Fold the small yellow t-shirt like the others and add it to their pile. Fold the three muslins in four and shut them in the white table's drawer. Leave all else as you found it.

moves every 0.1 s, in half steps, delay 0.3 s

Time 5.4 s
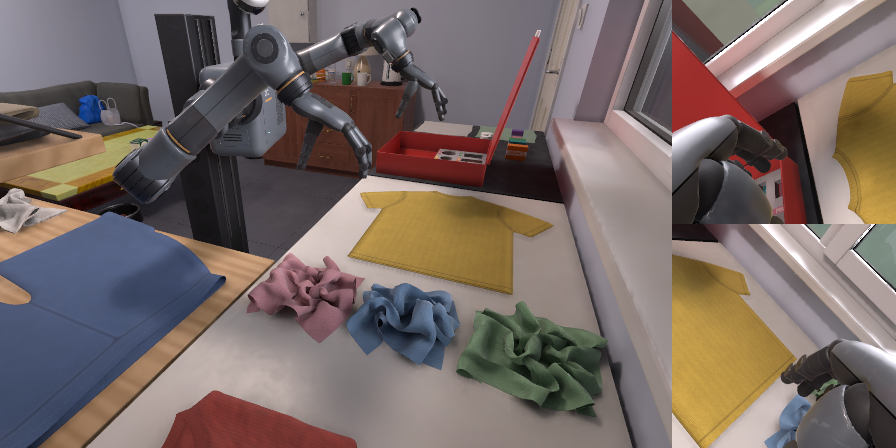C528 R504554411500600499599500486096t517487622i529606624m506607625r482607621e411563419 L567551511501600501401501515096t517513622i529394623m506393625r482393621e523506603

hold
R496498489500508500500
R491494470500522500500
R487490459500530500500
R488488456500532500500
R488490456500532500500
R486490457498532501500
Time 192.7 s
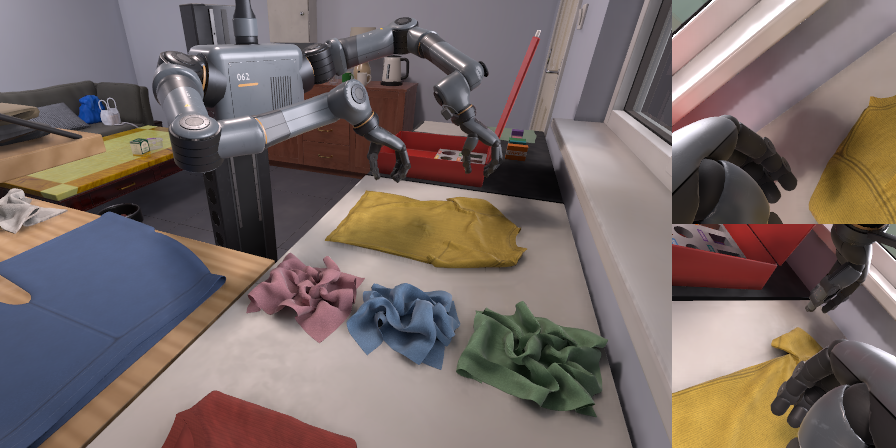C528 R538583474500600500599500511029t517524623i526569624m506569624r485569621e440548420 L604584482499600500406499533030t516476624i526430625m506430625r485430621e560504571

R486528555500492500500 L505532492500494500500
R486530550500492500500 L503530493500494500500
R489528537 L502526496
R494526520e501510506 L501526497
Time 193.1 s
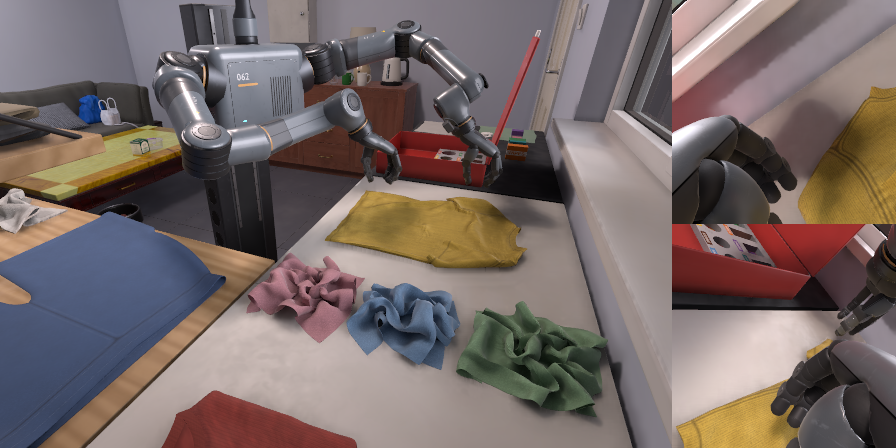C528 R535589486500600500599500517029t517524623i526569624m506569624r485569621e443553424 L605591481500600500404500529031t516477624i526430625m506430625r485429621e562506567

R496528509e498508504 L501526497
R496528509 L501526497
R496528512 L500526500
R497524511500498500500 L501524502
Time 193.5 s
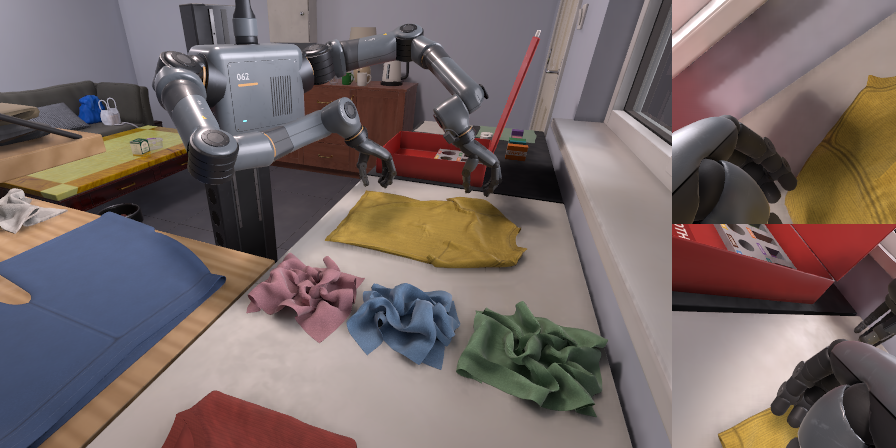C528 R534596492500600500598500519029t517524623i526569624m506569624r485569621e444556426 L605597480500600500404500527031t516477624i526430625m506430625r485429621e563508564

R497516507 L500514500
hold
hold
R500498500
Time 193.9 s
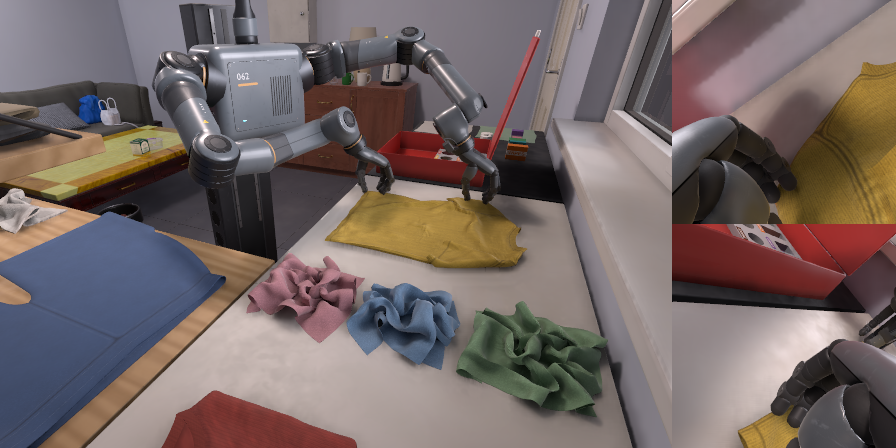C528 R533601494500600500598500520029t517524623i526569624m506569624r485569621e443559427 L606602480500600500404500527031t516477624i526430625m506430625r485429621e564510562

hold
hold
R500498500
hold
R500498500 L498498501
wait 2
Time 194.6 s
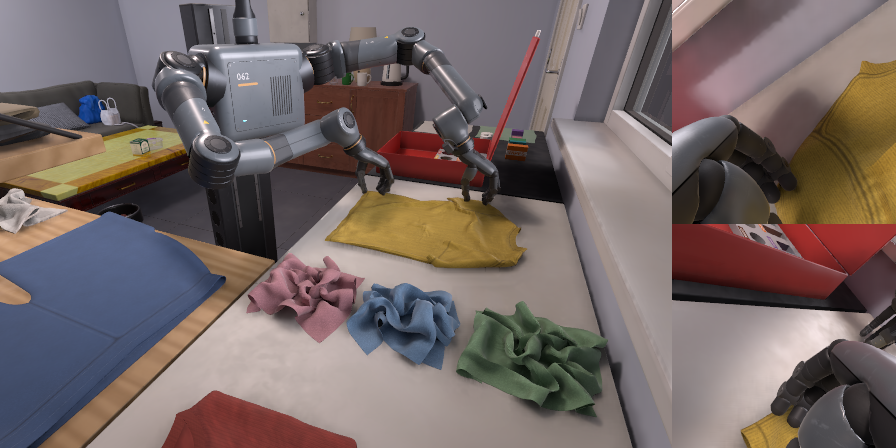C528 R533601494500600500598500520029t517524623i526569624m506569624r485569621e443559427 L605602480500600500404500527031t516477624i526430625m506430625r485429621e564510562

hold
R500502500 L500502500
R500504500 L500504500
R500506500 L500506500
R500506500 L500508500
R500506500 L500508500
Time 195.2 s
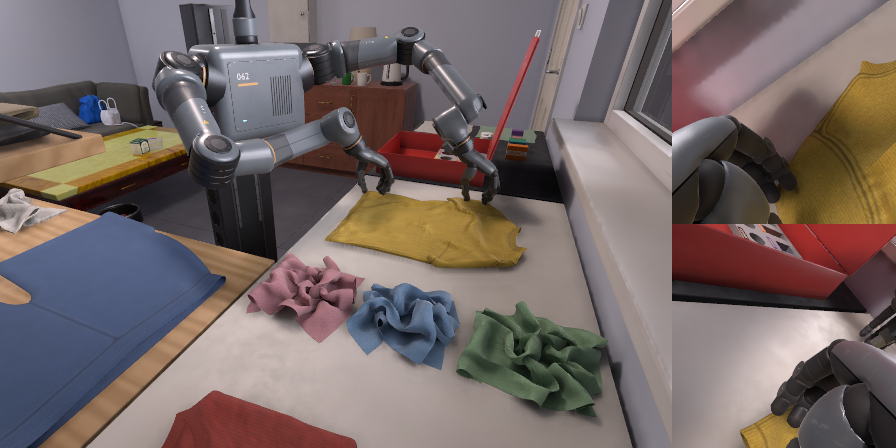C528 R533601494500600500598500520029t517524623i526569624m506569624r485569621e443559427 L605602480500600500404500527031t516477624i526430625m506430625r485429621e564510563

R500506500 L500506500
R498508501 L500506500
R498508501 L500506500m500499500
R500508500 L500506500
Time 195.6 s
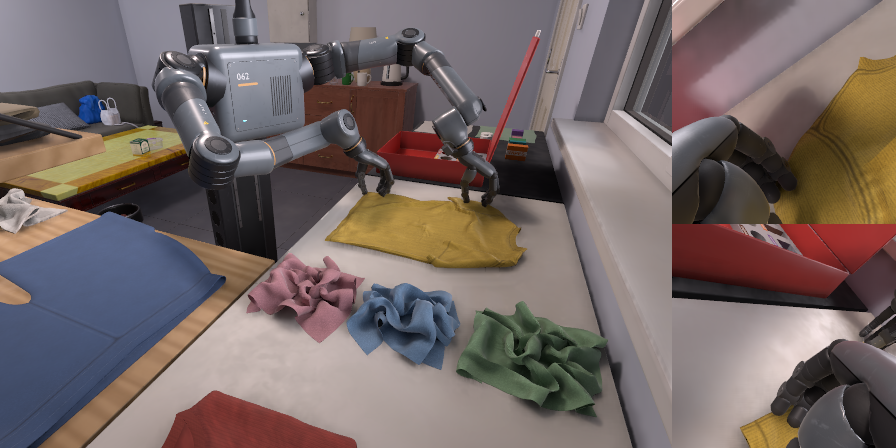C528 R534602494500600500598500520029t517524623i526569624m506569624r485569621e443559428 L605603480500600500404500527030t516477624i526430625m506430625r485429621e564511562

R502508499
R500508500 L498508501t501500499m500499500
R499508498
R500508500t501504500i500499500r500496500 Lt501499500i500501500m500501500r500502500
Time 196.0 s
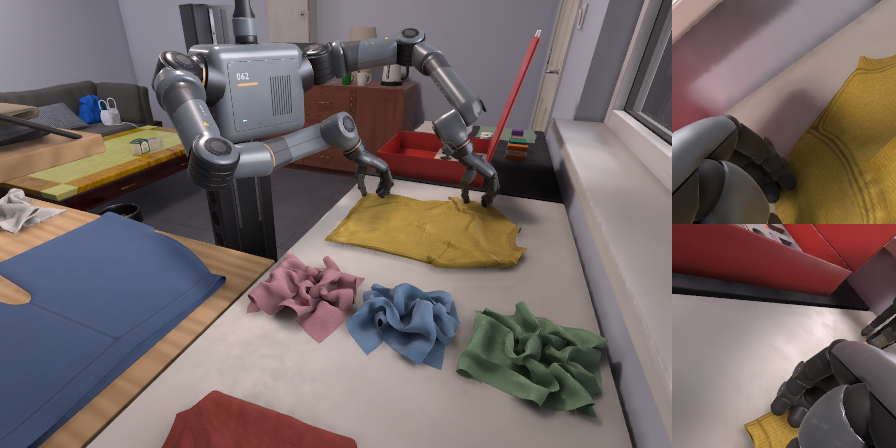C528 R533604494500600500598500520029t517524623i526569624m506569624r485569621e443560428 L605603480500600500404500527030t516477624i526430625m506430624r485429621e564511562

R502508499t501513497i500494499m500497499r500495500 L502506499t501495500i500503499r500505500
R503508498t503524493i499487497m500493498 L500508500t502484497i499509498m500504499r501506500
R504508500t504533487i499482494m500490497r500497500 Lt503472491i499516496m500507498
Rt503525489i499485495m500491498r500497500 Lt504467486i498519494m500510497r500503500
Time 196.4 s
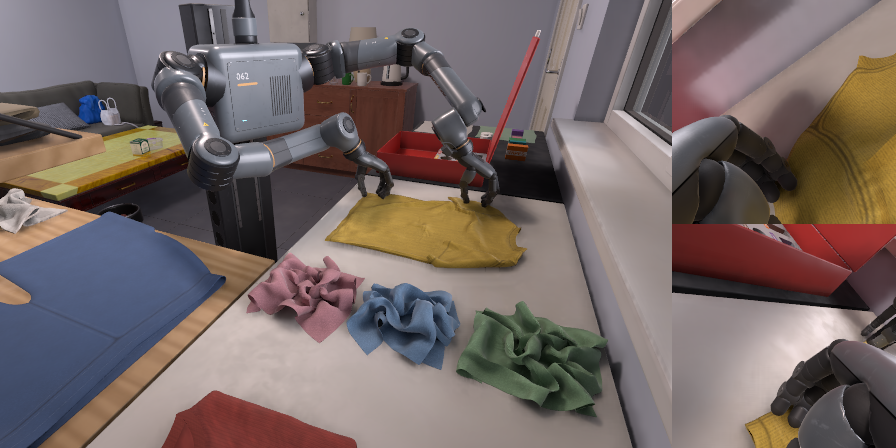C528 R533604494500600500598500520027t516525623i525568624m506569624r486567621e443560428 L605603480500600500404500527030t517476623i526430625m506430624r485430621e564511562

R503506501t502514494m500493499r500496500 Lt503477490m500509498r500503500
R503506501t502510496r500496500 Li499514495m500508499r500504500
R503506501t501505499i499492498r500496500 L500506500t502483493r500504500
R503506501t501503500m500496500r500496500 Lt502482491i499516494m500507498r500504500
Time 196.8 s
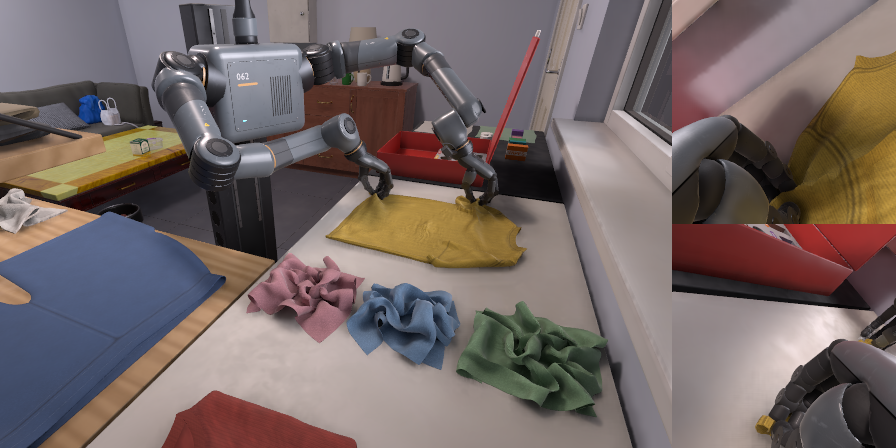C528 R534604494500600500598500520000t518548616i525559622m506560622r486563621e443560428 L605604480500600500404500527003t518457619i525440623m506436622r486436621e564511562

R504508500t501501501i500494499m500497500 Lt502484493i499515495m500507498r500504500
Rt502503500i499493498m500496500r500497500 L501508502t502483493
R504508500t501502500i500494498m500497500r500497500
Rt502506498i499492497m500496499 L500510500t503478489i498518493m500509497r500501500
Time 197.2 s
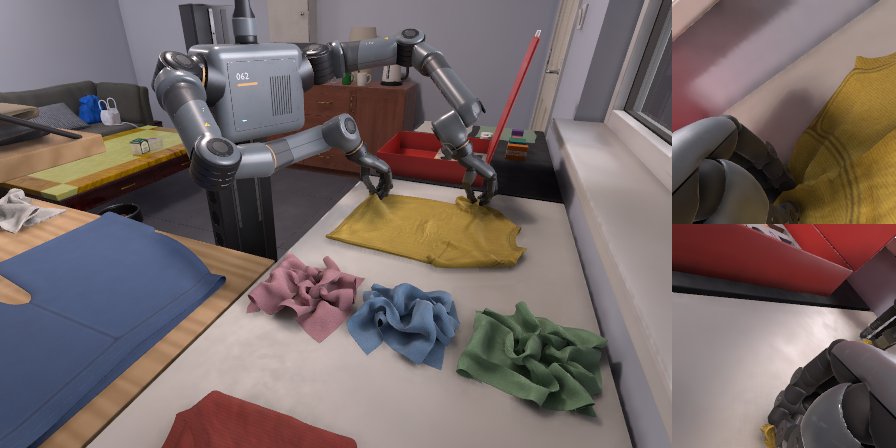C528 R535604494500600500598500520000t517550617i524556623m506558622r486558621e444560429 L605604480500600500404500527001t518457619i525440623m506438623r486441621e564511562

R504508500t502505498 Lt503477488i498519492r500501500
R504508500t503514494i499488495m500494498 Lt503476488i498520492
R504508500t503516492i499486494r500499500 Lm500509497r500501500
R504508500t504518490i499485493m500492497 L501508502i498521492m500510497r500501500
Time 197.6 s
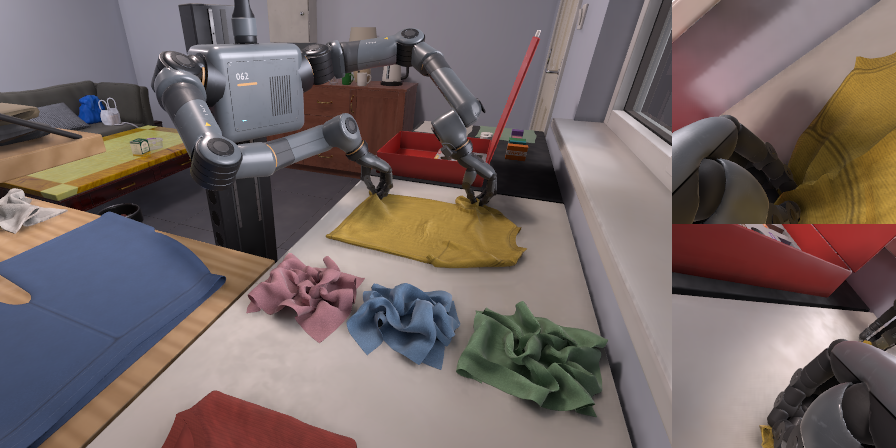C528 R535604494500600500598500520000t517548618i524556623m506556623r487555621e444560429 L605604480500600500404500527001t518457620i525440624m506440623r487443621e564511562

R506508499t504519490i499484493 Lt503475487r500502500
Lm500510496
Ri499484493m500491497r500499500 Lt503474486i498522491m500510496r500502500
Rt504520489i499483492r500498500
